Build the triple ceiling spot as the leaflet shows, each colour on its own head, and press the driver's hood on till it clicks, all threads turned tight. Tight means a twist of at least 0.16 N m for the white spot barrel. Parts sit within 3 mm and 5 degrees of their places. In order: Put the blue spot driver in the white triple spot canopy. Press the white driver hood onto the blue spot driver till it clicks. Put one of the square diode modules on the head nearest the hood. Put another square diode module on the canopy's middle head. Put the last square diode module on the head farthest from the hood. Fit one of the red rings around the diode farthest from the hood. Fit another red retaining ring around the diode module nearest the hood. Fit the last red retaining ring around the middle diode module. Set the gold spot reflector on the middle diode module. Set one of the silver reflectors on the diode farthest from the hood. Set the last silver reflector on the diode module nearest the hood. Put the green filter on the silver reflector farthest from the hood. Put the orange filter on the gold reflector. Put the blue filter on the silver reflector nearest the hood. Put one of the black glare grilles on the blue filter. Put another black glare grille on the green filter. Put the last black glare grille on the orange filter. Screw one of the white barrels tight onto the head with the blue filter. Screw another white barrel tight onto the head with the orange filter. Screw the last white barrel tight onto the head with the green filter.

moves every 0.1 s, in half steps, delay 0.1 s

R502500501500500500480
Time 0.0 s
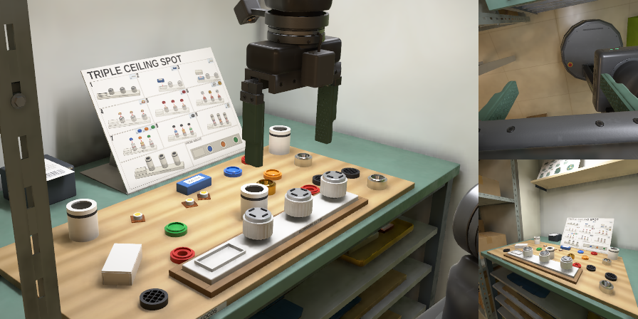C521 R517563419500600500573500568110e605490442

R499504514
R497508535500498500500
R494516558
R493522577
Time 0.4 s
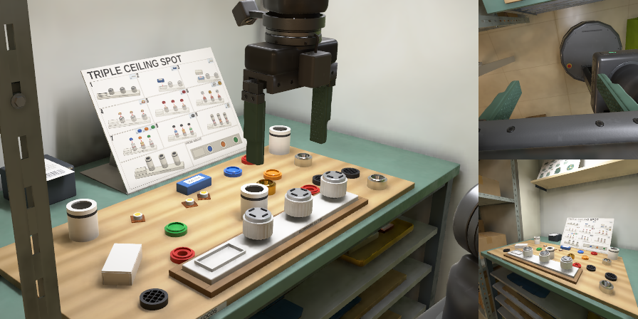C521 R516565426500600500573500569090e605490441

R492526591500498500500
R490526597
R489528602502498501500
R489528602
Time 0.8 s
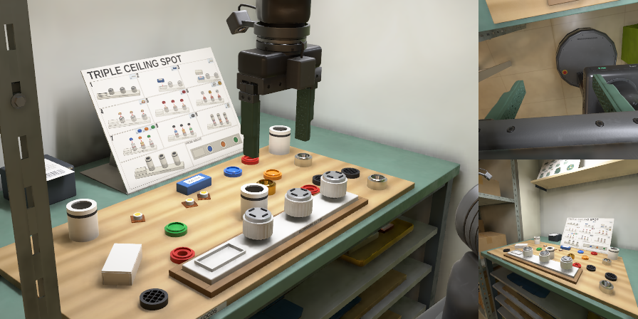C521 R514571446500600499572501570090e603490438

R489528602503498500500
R489528602
R489530602502498501500
R490528600
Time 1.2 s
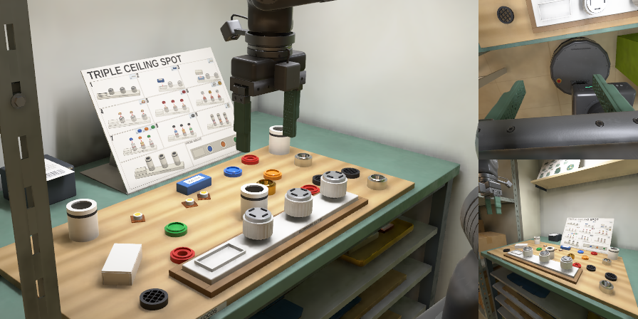C521 R511578468500600499571500571090e594490438

R489528602502498501500
R489528602
R489528602503498500500
R490528600503496500500
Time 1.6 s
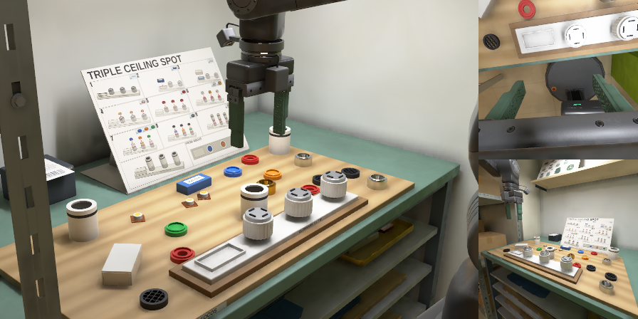C521 R509584490500600499570501572090e581491444

R490528600
R490528600
R489530602500498500500
R489530602
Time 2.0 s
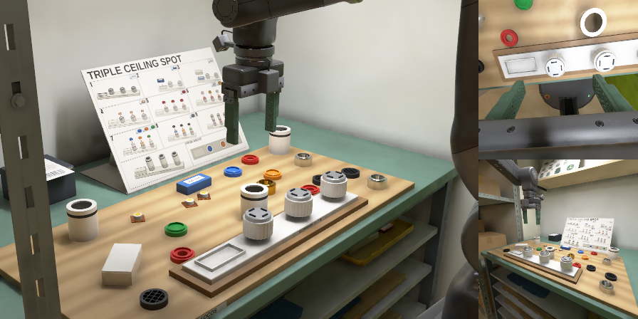C521 R507590512500600499568501573090e569494455

R490528600503498500500
R490528597503498500500
R490528590
R492528578502498501500
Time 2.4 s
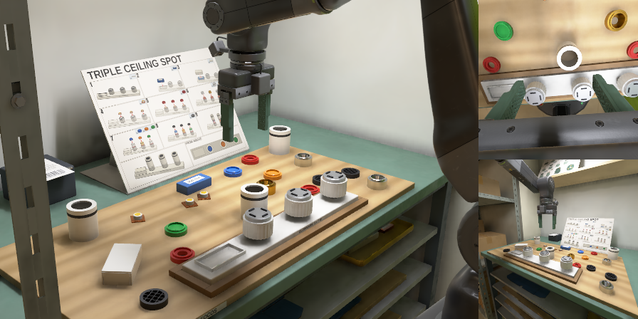C521 R505596531500600499568500574090e561499465

R495526556
R498524536502498501500
R500516517
R501506506
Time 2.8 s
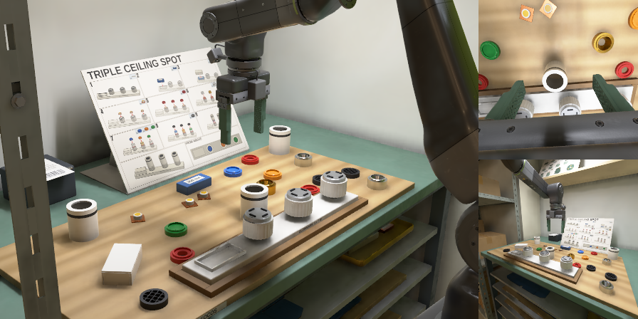C521 R503602543500600500567500575090e555505475

hold
hold
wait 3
R502498497
hold
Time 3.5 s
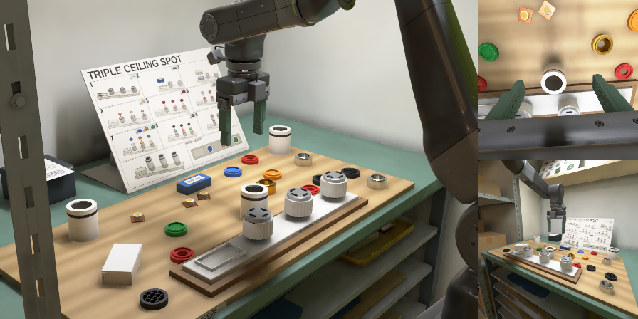C521 R503602543500600500567500575090e555505475

hold
R501498498
B505500500
B518499500
B533498500
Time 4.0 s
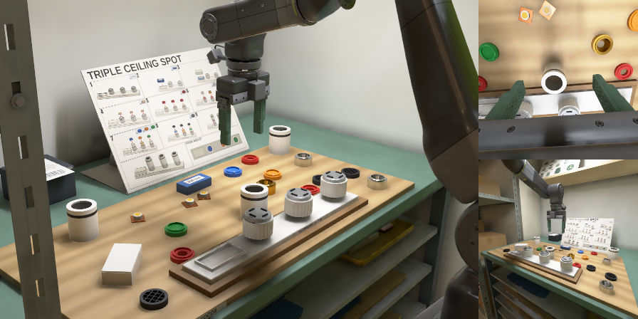C521 R502601544499600500567500575090e553505477

B540497500
B535497500
B521499500
hold
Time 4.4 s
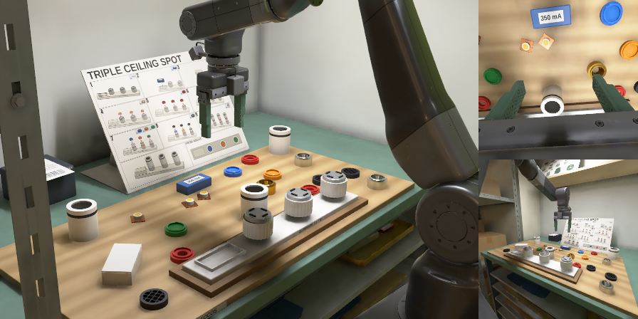C521 R492603557500600500567500575090e544505488

hold
hold
hold
hold
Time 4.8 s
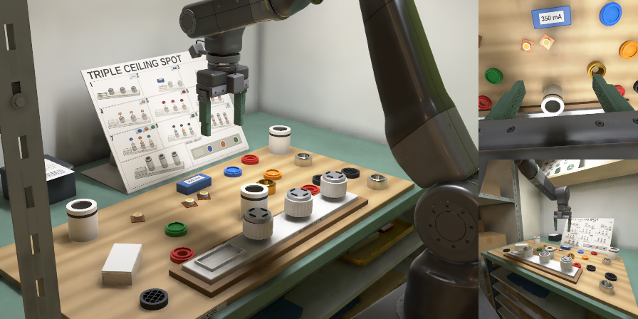C521 R493602555500600500567500575090e544505488

hold
hold
R494492505
R483492512
